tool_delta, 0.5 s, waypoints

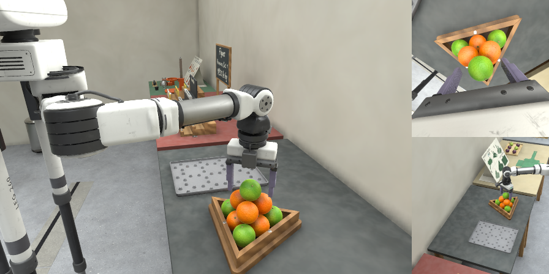R 105 385 623, 0 100 -1, 95 0 -31, 90. Base. Camera 1325, -1 37 93, 100 2 0

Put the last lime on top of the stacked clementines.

R495477419500500500500
